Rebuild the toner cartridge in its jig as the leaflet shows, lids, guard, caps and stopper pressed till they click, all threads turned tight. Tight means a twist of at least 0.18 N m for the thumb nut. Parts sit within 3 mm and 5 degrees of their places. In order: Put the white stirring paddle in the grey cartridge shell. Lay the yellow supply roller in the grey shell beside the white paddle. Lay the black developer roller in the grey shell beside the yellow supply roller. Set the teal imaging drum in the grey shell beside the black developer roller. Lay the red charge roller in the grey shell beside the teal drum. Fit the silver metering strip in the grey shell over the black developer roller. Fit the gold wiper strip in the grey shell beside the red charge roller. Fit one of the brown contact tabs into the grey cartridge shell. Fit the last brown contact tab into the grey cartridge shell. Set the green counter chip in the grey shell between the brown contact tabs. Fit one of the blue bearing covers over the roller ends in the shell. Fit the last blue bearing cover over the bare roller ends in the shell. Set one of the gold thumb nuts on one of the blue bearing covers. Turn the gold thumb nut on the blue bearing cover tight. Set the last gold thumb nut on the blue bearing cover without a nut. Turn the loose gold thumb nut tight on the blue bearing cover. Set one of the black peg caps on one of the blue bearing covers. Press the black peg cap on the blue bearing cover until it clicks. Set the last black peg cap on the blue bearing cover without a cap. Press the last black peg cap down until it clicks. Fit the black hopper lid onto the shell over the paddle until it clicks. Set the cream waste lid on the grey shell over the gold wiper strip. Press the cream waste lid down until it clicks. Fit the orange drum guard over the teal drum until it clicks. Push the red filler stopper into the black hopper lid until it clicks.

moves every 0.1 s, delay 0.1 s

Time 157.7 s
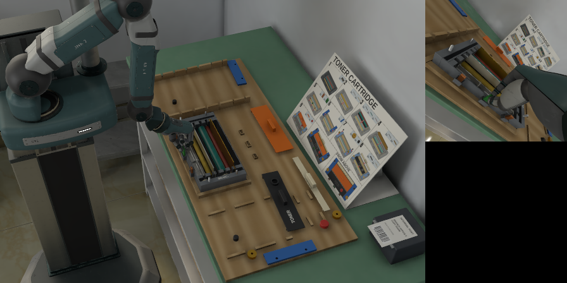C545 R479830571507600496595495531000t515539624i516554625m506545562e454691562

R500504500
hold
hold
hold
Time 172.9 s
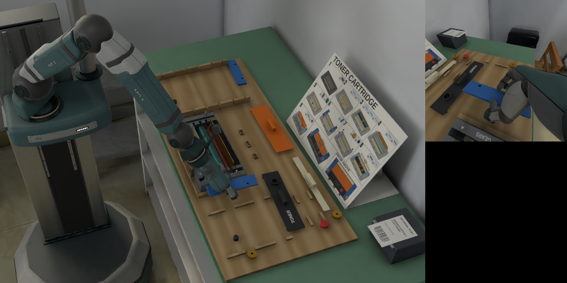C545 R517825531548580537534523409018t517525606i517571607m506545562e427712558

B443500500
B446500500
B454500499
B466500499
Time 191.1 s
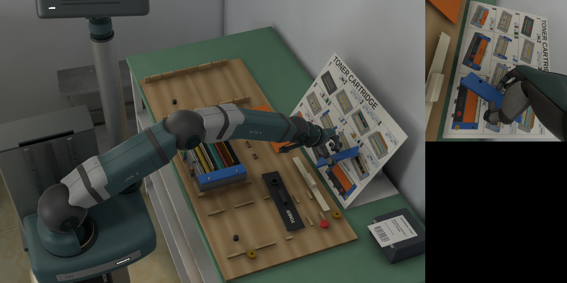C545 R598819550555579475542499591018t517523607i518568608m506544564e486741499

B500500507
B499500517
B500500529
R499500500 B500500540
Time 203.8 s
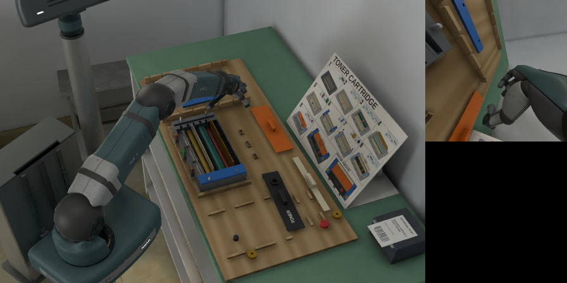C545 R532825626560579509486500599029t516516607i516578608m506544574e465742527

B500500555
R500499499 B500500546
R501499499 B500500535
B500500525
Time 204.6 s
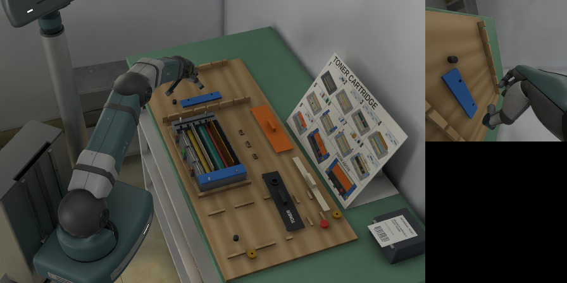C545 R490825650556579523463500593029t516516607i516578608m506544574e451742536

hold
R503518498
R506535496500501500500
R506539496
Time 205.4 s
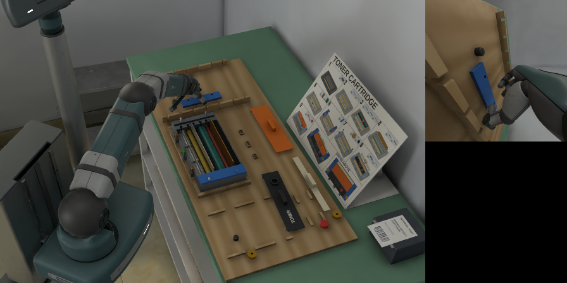C545 R493842648557579522464500593029t516516607i516578608m506544574e453753539

R499508500t500505499i500497499m500500499
Rt501508499i501495500m500500501
Ri500495500
Rt501503500i501495500
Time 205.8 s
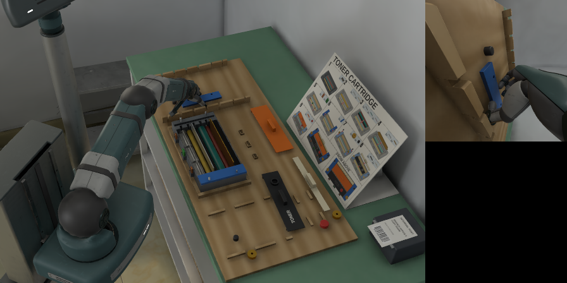C545 R493846648557579522464500593019t517524607i517573607m506544574e453755539

Rt499496499i500498498m500500499
Rt499500498i501494497m500500497
R500500500t500504498i501493497
Rt501506498m500500497
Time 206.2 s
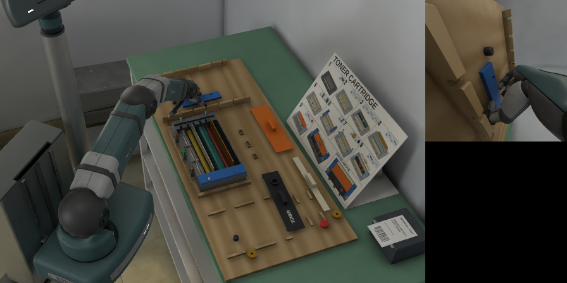C545 R493846648557579522464500593019t517523606i517570607m506544573e453755539

Rt501509498i501492499m500500497
Ri501492498m500500497
Ri501491498m500500497
Rm500500497
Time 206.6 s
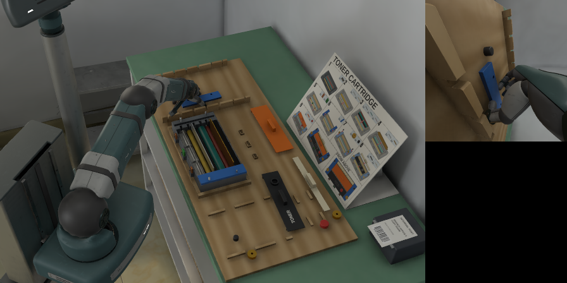C545 R493846648557579522464500593018t517524606i517569608m506544569e453755539

hold
Rm500500497
R500495500
R500488499m500500497
R499480494
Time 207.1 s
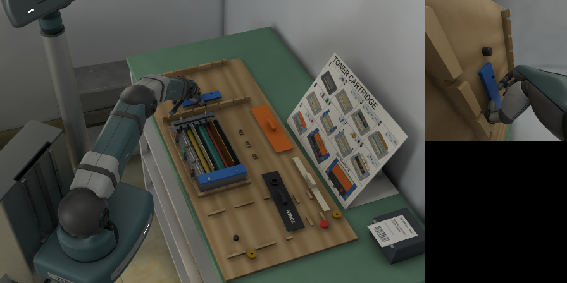C545 R493845648557579522464500593018t517523607i517569608m506544565e453755539

R498475486
R496474471499501500500
R494477457497501500500
R493479450497501500500
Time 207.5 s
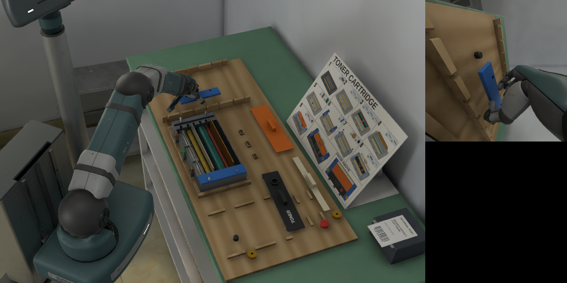C545 R491835639557579521464501593018t517523607i517569608m506544563e453741536

R493482449496501500500
R494484450496501500500
R495488454497501500500
R497497466497501500500
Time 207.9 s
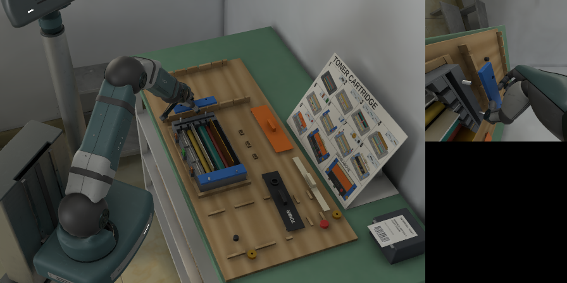C545 R488827618558580518465504593018t517523607i517569608m506544563e450721525

R499505480
R501506492
hold
hold
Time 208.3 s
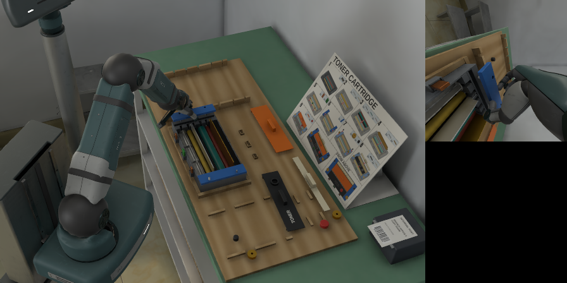C545 R487828610558580516465506594018t517523607i517569608m506544563e450716521

hold
R501501500498500501500
R501502499497500501500
R501502499
hold
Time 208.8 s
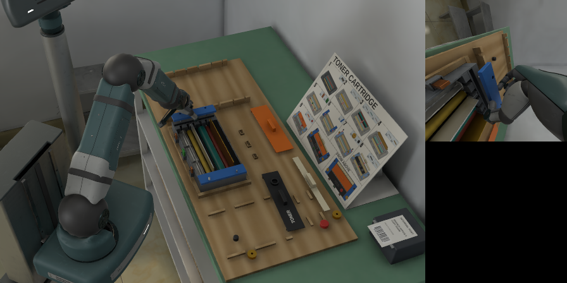C545 R488829610557581514465508593018t517523607i517569608m506544563e450716521

hold
hold
R500501499
R500502499
R500503500
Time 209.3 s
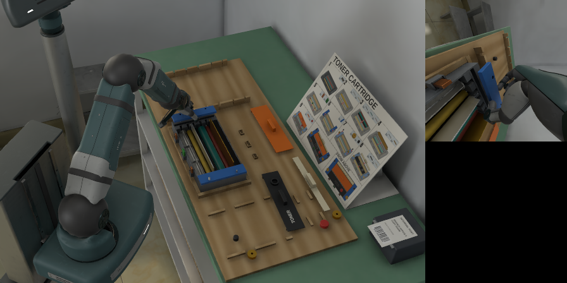C545 R488829610557581514465509593018t517523607i517569608m506544563e450717522

R500502500
R500501500
R500501499
hold
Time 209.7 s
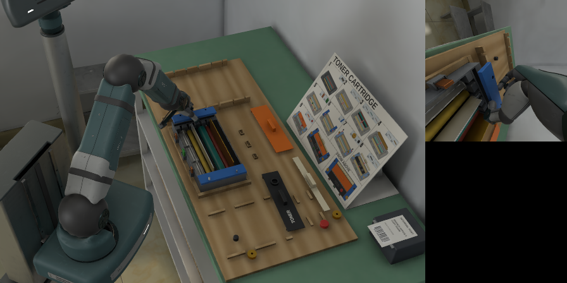C545 R488831610557581514465509593018t517523607i517569608m506544563e451717522

R500501500
R499501501
hold
hold
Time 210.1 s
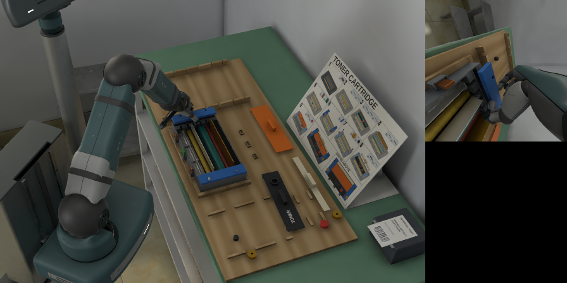C545 R488831610557581514465509593018t517523607i517569608m506544563e451718522

R500501499
hold
R500501499
hold
R500501500
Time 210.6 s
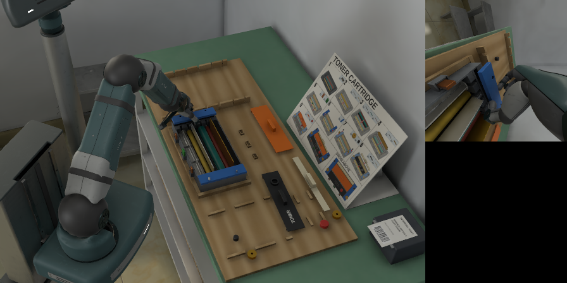C545 R488832610557581514465509593018t517523607i517569608m506544563e451718522

hold
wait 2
R500500500
R500502501
R500503501
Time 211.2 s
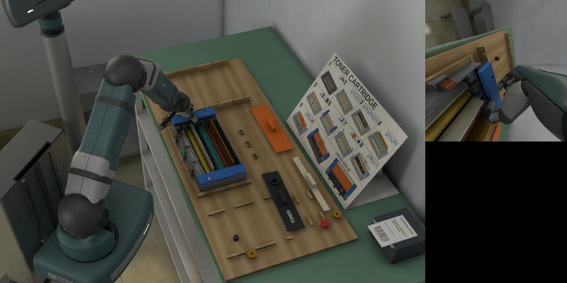C545 R488832610557581514465509593018t517523607i517569608m506544563e451718523

R499504500
R499504500
R500504500
R500504501
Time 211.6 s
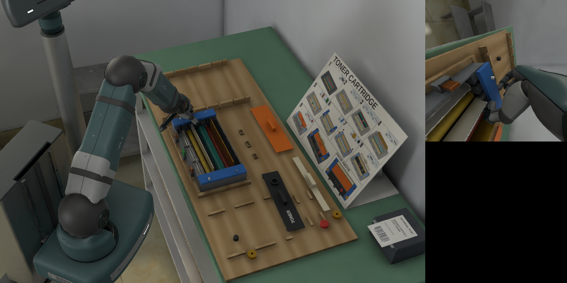C545 R488834610557581514465509593018t517523607i517569608m506544563e451719523

R499504501
R499503501
hold
hold
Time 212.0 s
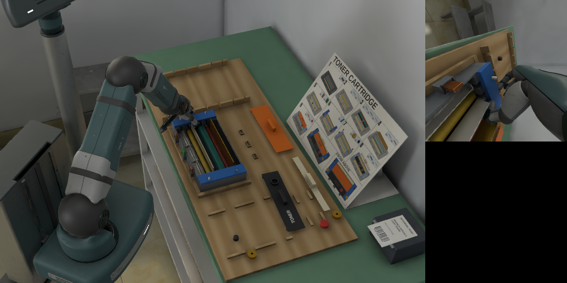C545 R488835610557581514465508593018t517523607i517568608m506544563e451720524

R500500500
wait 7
Rm500501499
Rt500504499i501496499
Rt500499500i500501500m500499500
Rt500497500i500502500m500499501
Rt499495500i499505500
Rt498494500i499507500m500500503
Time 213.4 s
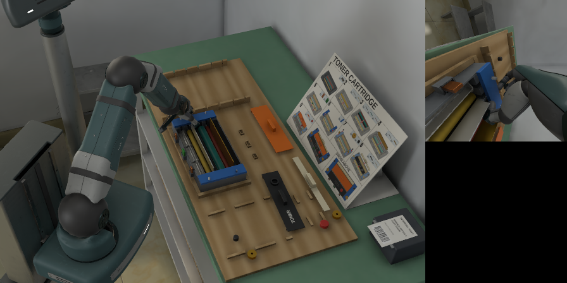C545 R487835610557581514465509593020t517522607i517569608m506544563e451720524

Rt499497499m500500506
Rt500500499i500502499m500499507
Rm500500506
Rm500500505
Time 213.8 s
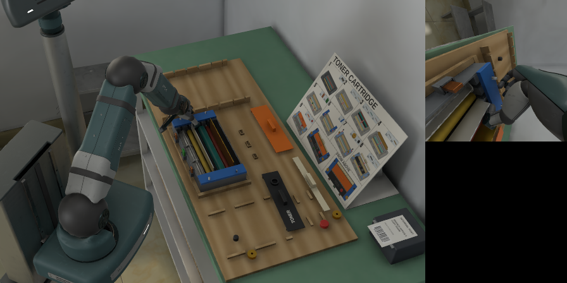C545 R487835610557581514465509593027t516517607i516576608m506543569e451720524

hold
hold
R500496500m500500501
R500493500
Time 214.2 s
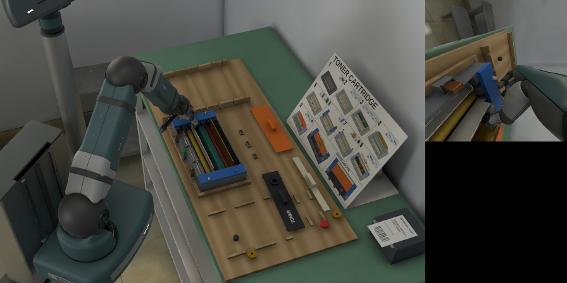C545 R487835610557581514465509593026t516518606i516575607m506543574e451720524

R500489500
R500487500
R500491500
hold
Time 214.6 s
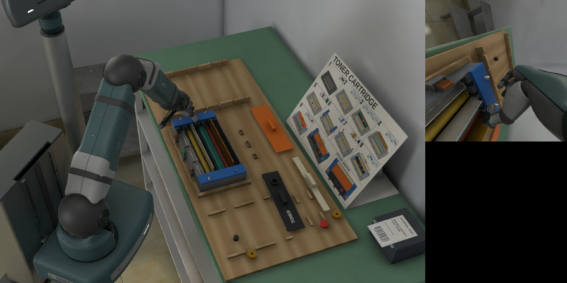C545 R488830611557581514465509593026t516518606i516575607m506543574e451718522

hold
Ri500500501
Rt500499504i499503506
Rt501492512i498513514
Rt502481516i499523515
Rt497475512i500524509
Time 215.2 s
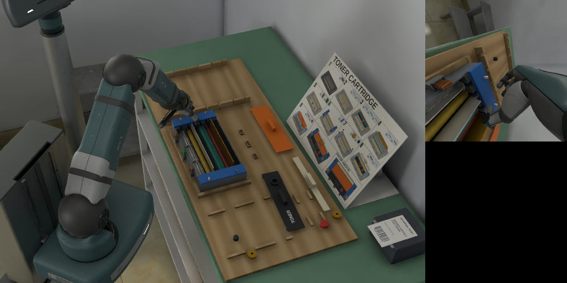C545 R488830611557581514465509593036t517513615i514585619m506543574e451717522

Rt499480505
Rt499489500i501506500
Rt500495499
hold
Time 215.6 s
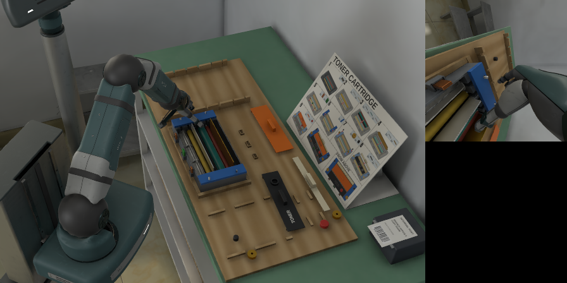C545 R488830611557581514465509593069t516489624i515605624m506543574e451717522

Ri500501500
hold
hold
hold
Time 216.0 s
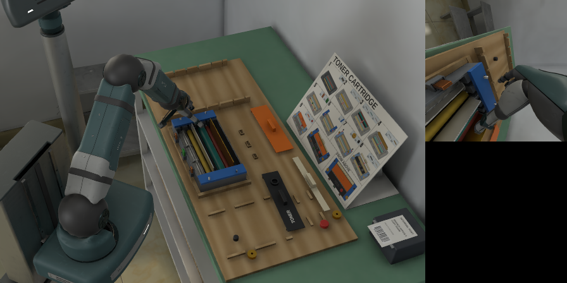C545 R488830611557581514465509593072t516488623i515606623m506543574e451717522

R506492495500502501500
R514484488500506503500t500510502i500494502
R526486477500511505500t500517502i500488502
R536493469501515506500i500488501
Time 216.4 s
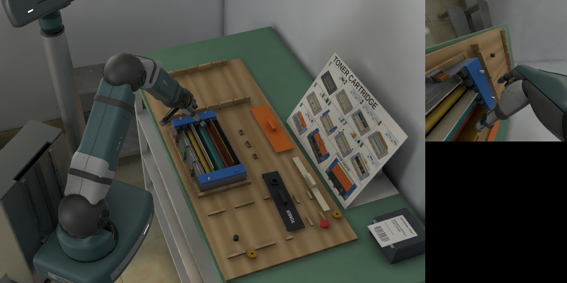C545 R491826607555583510471508595065t516493624i515603625m506543574e451715520

R541499466502517507500t500510500i500489500
R542500465502518507500t499508499i499490499
R542500464502517507500t499510499i499488500
R543499465502517506500t500511500i500488500
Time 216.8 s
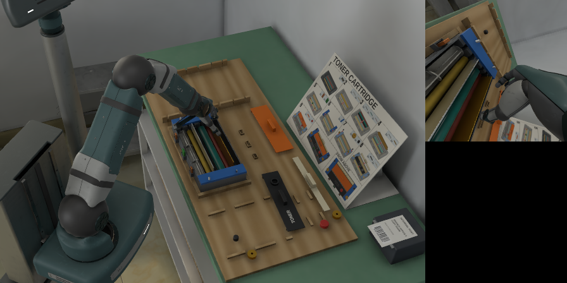C545 R508826592547588500495503600041t515508625i515586625m506543574e458712513

R542500465502517506500t500501500i500498500
R542500464502518506500t501504500i501495500m500500499
R542500464503518506500t500502500i500495500m500501500
R542500464503518506500t500503500i500495500
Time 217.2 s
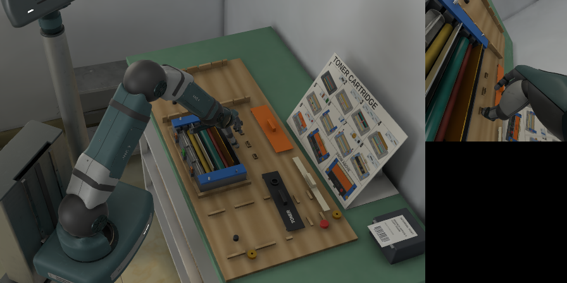C545 R525826577537592492521500598031t515515624i515578625m506543574e465711507

R541501464503517506500t500504500i500497500m500500501
R541500464503517505500t500504499i500495499m500499500
R542500464504517505500t500510498i501489498m500500497
R542500464504518505500t500502500i500498500m499500500
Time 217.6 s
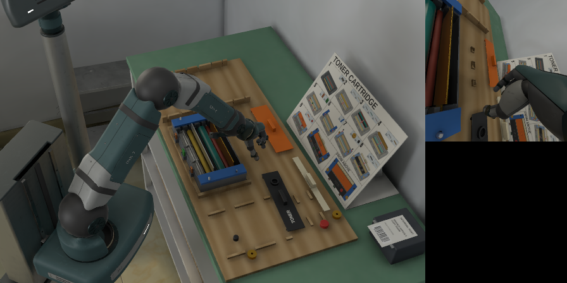C545 R542826563527596488546498589022t515520624i515572625m506543574e472711501

R542500463504518505500t500498501i500504501m500500501
R542500463504517505500t500496501m500500502
R542500462504517505500
R542500462504517504500
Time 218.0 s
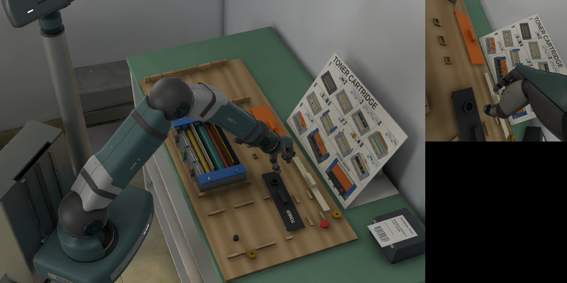C545 R559827548515598488568498574023t515520624i515573625m506543574e480714495

R542501462505518504500
R542500461505518504500
R542500461505517504500
R542501461505517503500
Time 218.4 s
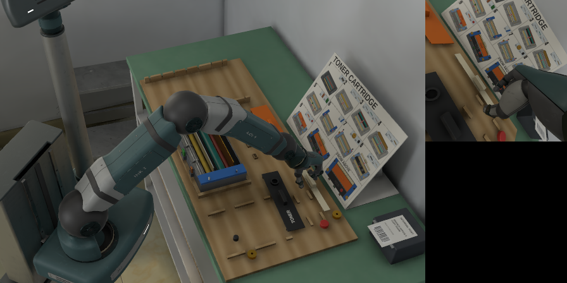C545 R577827532506600493585499553023t515520624i515573625m506544574e488718489

R541502462505516503500
R536503466504514503500
R525508476503510502500
R514512486502506500500
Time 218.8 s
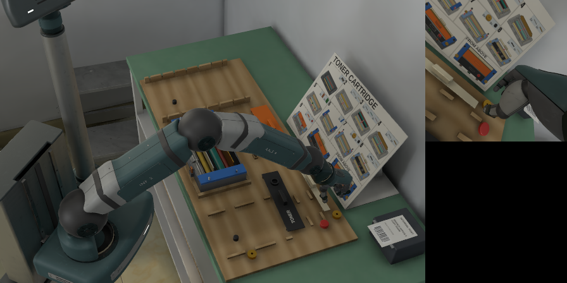C545 R593828518499600499595501533024t515520624i515573625m506544574e496725483

R506508493
hold
hold
hold
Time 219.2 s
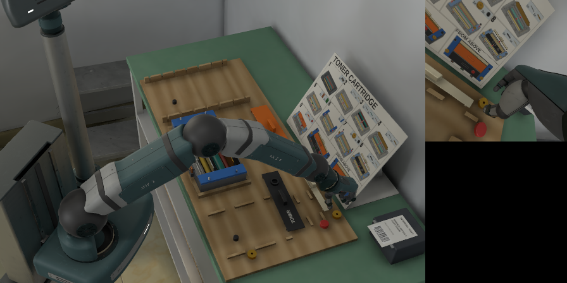C545 R595831516500600500596500529024t515520624i515573625m506544574e499729482

R501513498
R502525497499499500500
R501525498
R501517500t500507500i500494500
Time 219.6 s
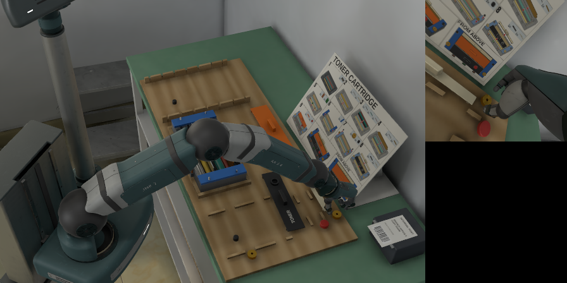C545 R595838515500600499595501530024t515520624i515573625m506544574e500732482

R500511500t500513500i500488500
R499508499t500507500i500493500
R500504499t500505499i500495499m500500499
Rt501509497i501491497m500500497
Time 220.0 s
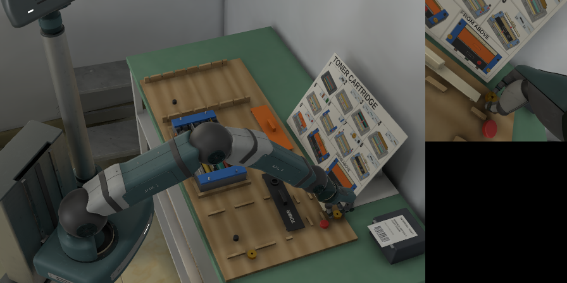C545 R595842515500600499595500530012t515527625i515566626m506544574e502736482

Rt501514495i502486495
Rt501514496m500500497
Rt501515496i502486496m500500497
Rt501510498i501491498m500500497
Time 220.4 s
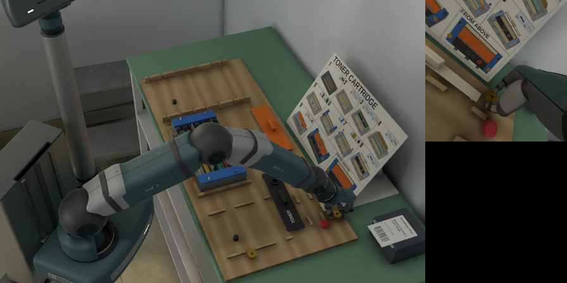C545 R595842515500600499595500530010t515529624i515564625m506544571e502736482

Rt501506499i501495499m500500497
Rm500500497
Rm500500497
Rt500506499m500500497
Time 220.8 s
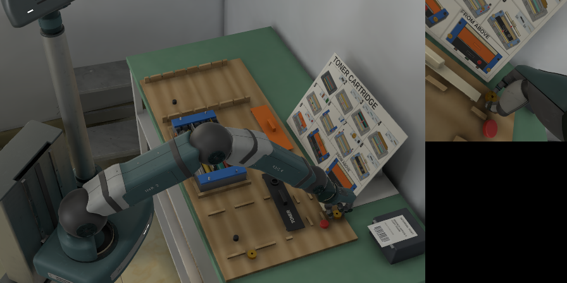C545 R595842515500600499595500530011t515528624i516565625m507544567e502736482

hold
hold
R500495500
R499489501
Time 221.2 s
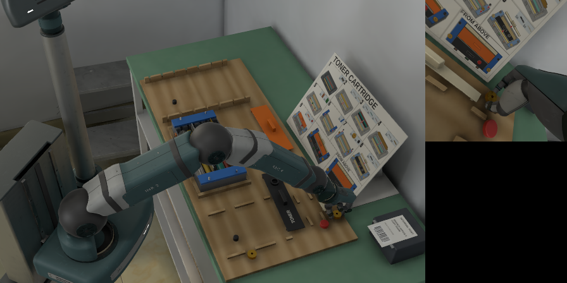C545 R595842515500600499595500530011t515528624i516565625m507544565e502736482

R496482503
R490478507500499500500
R478482518500496500500
R465488528500494500500
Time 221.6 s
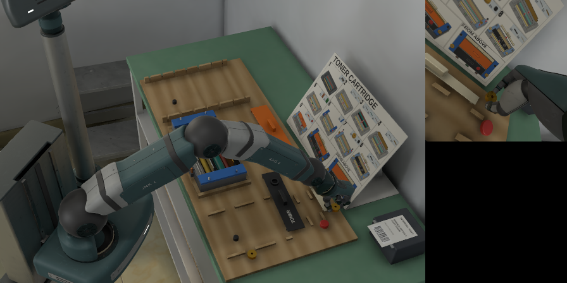C545 R592835517500600500595500532011t515528624i516565625m507544564e499731482

R459492532500493500500
R458494533500492501500t501508498i500493498m500501499
R458496533500492501500t501510498i501491498
R458496534500491501500t501511497i501490497m500501499
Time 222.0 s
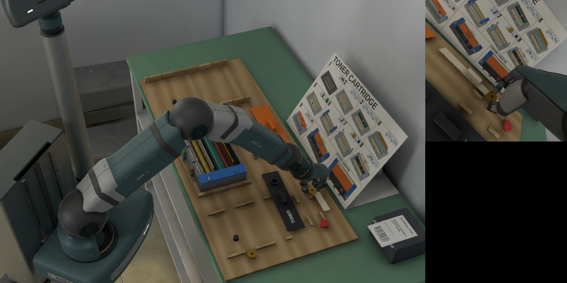C545 R575831530500600500591500542011t515528624i515565625m507544564e491721487

R458496534500491501500t502513497i502488497
R457496534500491501500t502514496i502486496m500500499
R457496534500491500500t501512497i502488497
R457495535500491500500t500510497i501490497
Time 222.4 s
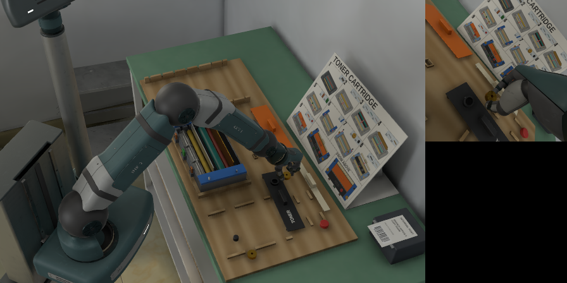C545 R557830544500600499584500554010t516529624i515565625m507545563e483715493

R457495535500491501500t501512497i502488497
R457496535500490501500t501513496i502487496
R457496534500490500500t501514496i502486496
R458495534500490500500t501515496i502485496
